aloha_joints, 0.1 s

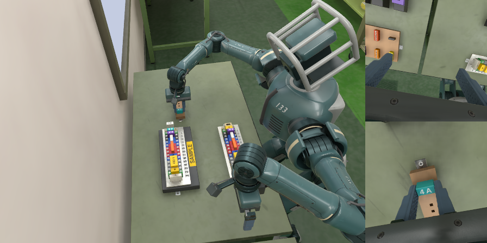R joints 92 50 -91 100 -89 91 -39, 472 -235 38, 0 -1 -100, 100 0 0, 28. L joints 165 69 -132 100 -61 115 -152, 337 401 279, 0 -1 -100, -1 -100 1, 110. Torso joints 259. Base. Camera 481 772 1028, -1 -68 -73, -99 9 -7
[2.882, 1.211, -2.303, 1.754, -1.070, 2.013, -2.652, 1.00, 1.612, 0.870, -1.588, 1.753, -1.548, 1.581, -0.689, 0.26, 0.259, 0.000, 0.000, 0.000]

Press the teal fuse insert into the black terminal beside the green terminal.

[2.882, 1.212, -2.303, 1.754, -1.071, 2.013, -2.652, 1.00, 1.628, 0.870, -1.578, 1.752, -1.534, 1.602, -0.689, 0.16, 0.259, 0.000, 0.000, 0.000]
